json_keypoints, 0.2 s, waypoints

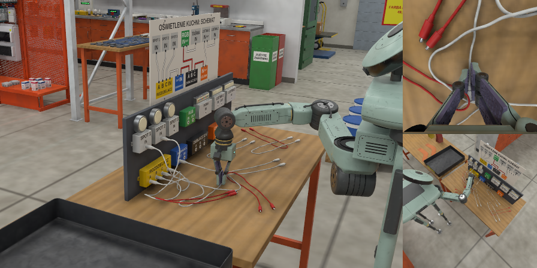R 701 -145 19, 1 -3 -100, 100 9 0, 3. Base. Camera 118 1287 729, 40 -86 -32, -90 -44 3
{"arm": {"points": [700.0, -141.5, 138.7, 689.3, -146.2, 18.7, 712.2, -144.0, 18.8]}, "base": [0.0, 0.0, 0.000]}

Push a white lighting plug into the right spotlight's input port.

{"arm": {"points": [700.3, -140.1, 138.7, 691.0, -144.7, 18.7, 711.0, -142.8, 18.8]}}
